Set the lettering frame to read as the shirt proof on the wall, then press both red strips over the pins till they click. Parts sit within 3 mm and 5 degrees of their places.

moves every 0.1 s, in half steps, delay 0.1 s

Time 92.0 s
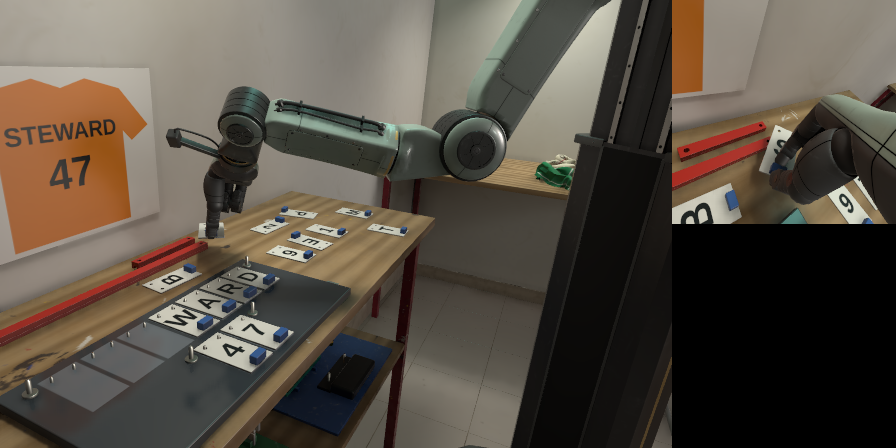C519 R446576453480598496477499597000t519542648i522568650m508555576r487551567e555528433

R494500373497464499500
R492500374498464501500
R491502372498464501500
R493500371497464499500
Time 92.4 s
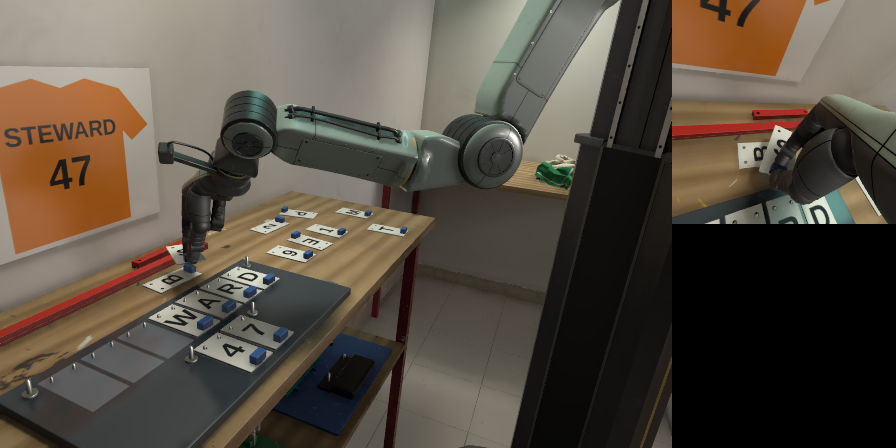C519 R445575428481598491454499589000t519542648i522568650m508555576r487551567e556528428

R492500374497464499500
R492500374500462500500
R493500371500462500500
R493500371497464499500
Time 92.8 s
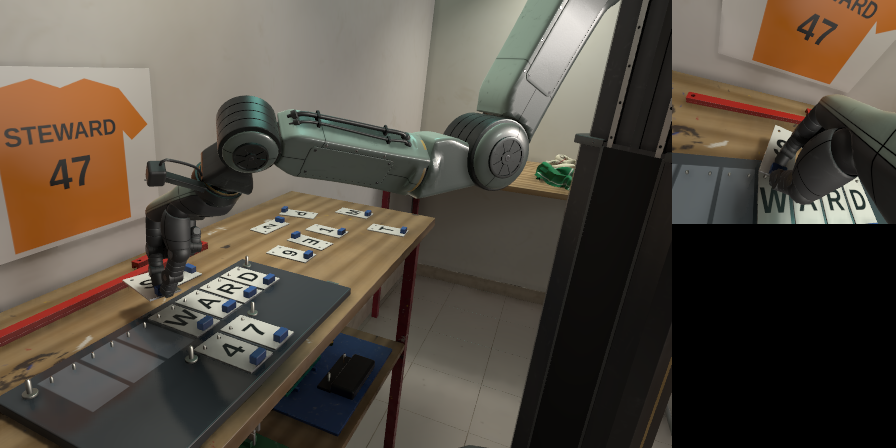C519 R443576400485598487432499573000t519542648i522568650m508555576r487551567e555526421

R492500374497464499500
R492498386498468501500
R491500403498472501500
R494514431497480499500
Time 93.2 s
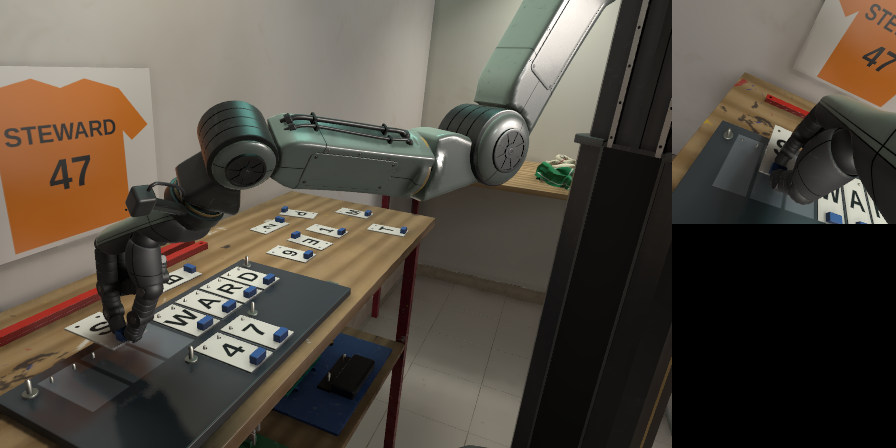C519 R442576372489598484415500553000t519542648i522568650m508555576r487551567e551522412

R497524460497488499500
R500526484
R499520498
R499510503t503510497i501490496
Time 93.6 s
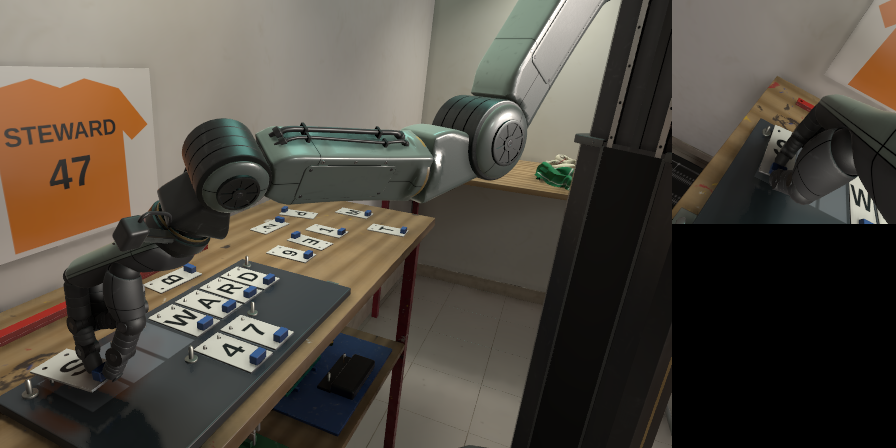C519 R442580361492598482410500543000t519542648i522568650m508555576r487551567e548520408

Rt502506499i500494498
R500500500t502504499i500495498m500499501r500500501
Rm500499502
Rr500500502
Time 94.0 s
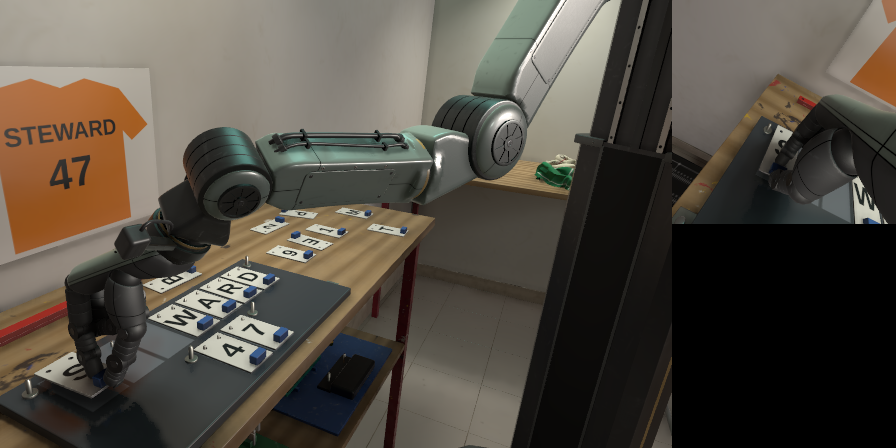C519 R442581362492598481410500544001t520541649i522568650m508554576r487551568e548520408

Rt501506499
hold
R499498498
hold
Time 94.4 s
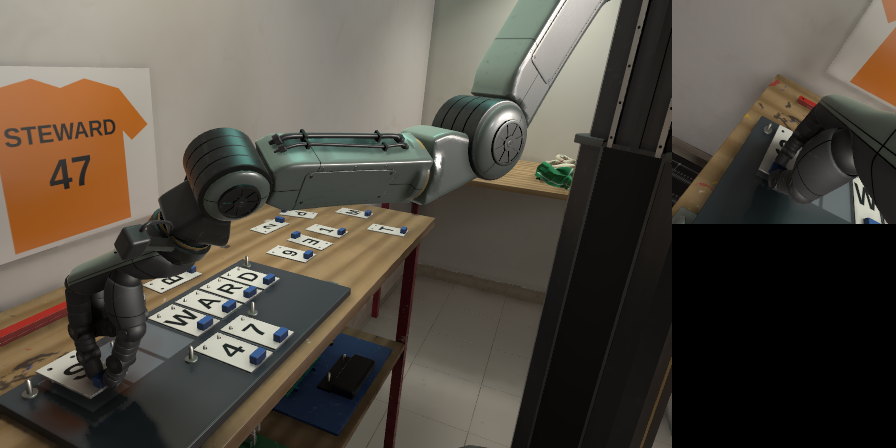C519 R442581362492598481410500544000t520541649i522568650m508554578r487551569e548520408

R500500500
hold
hold
Rm500500501r499499502
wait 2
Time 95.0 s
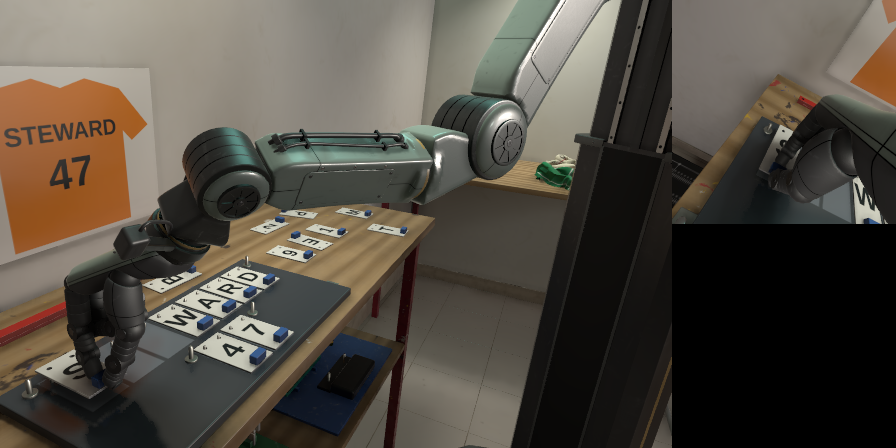C519 R441581361491598481410500544000t520542649i522568650m508554578r486551570e548520408

Rr500499501
hold
Rr500499501
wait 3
R500502500500498500500
R503504501499496498500
hold
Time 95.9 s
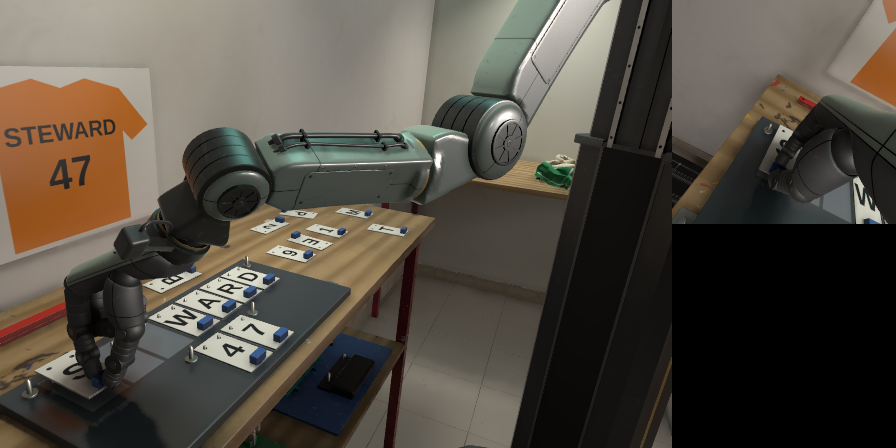C519 R441581361492598481410500543000t520542649i522569650m508554579r486549572e548520408

R501504502500498500500
R500508500
R500514500
R500512500
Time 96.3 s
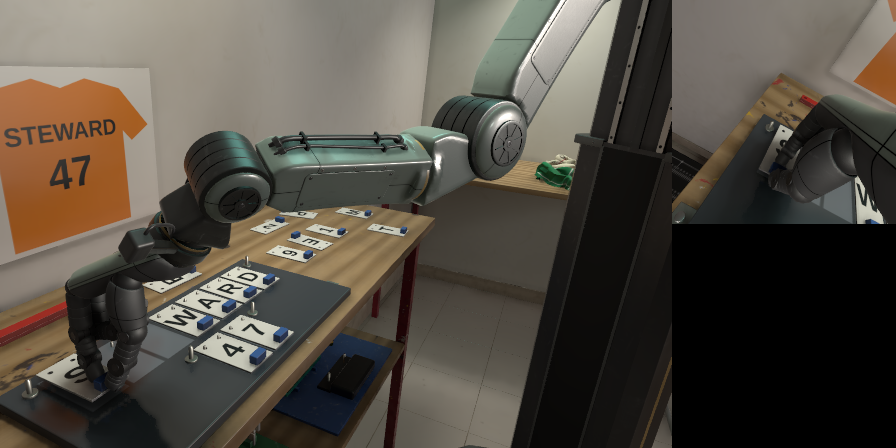C519 R442583362493598481409501541000t520542649i522569650m508554579r486549572e549520409

R500510500
R500506500
hold
hold
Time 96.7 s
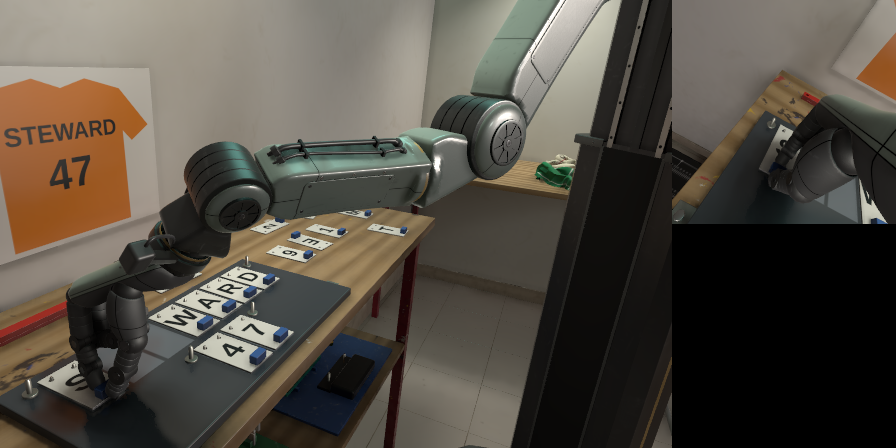C519 R442585361492598481409501542000t520542649i522569650m508554579r486549572e548520409

Rt501504499i501496499r500499500
Rt500501500i500499500
Rt500499500i500501500r500501500
Rr500501500
Rt500499500i500501500
Rt500499500i500501500
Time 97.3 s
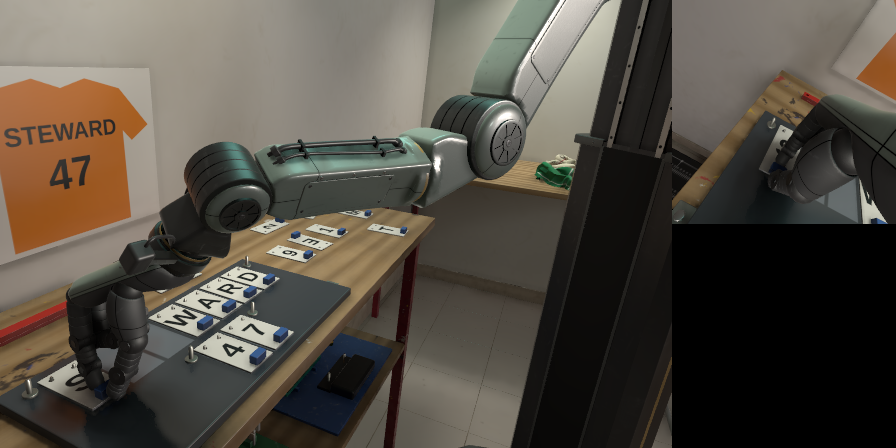C519 R442585361492598481409501542003t520540649i522570650m508554579r486549572e548520409

Rt500497500i499503500
Rt500494500i499507500m500500502r500499502
Rt500491500i499510500m500498505r501499505
Rm500500504r501499505
